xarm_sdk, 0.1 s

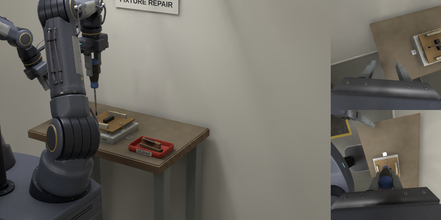R 475 56 214, 0 0 -100, 100 -8 0, 29. L 461 245 119, 39 -16 -91, -37 -93 0, 58. Base. Camera -914 -1062 769, 80 48 -37, 52 -86 0
right.set_servo_cartesian([474.6, 56.5, 213.5, 179.9, 0.1, 85.3])
right.set_gripper_position(224)
left.set_servo_cartesian([461.4, 245.4, 119.3, 179.9, -25.0, -21.7])
left.set_gripper_position(451)
base.move(0.0, 0.0, 0.0)

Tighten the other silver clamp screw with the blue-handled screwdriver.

right.set_servo_cartesian([473.0, 56.7, 213.8, 180.0, 0.1, 113.3])
right.set_gripper_position(0)
left.set_servo_cartesian([461.5, 245.5, 119.0, 179.9, -25.0, -21.7])
base.move(-0.1, 0.0, 0.0)
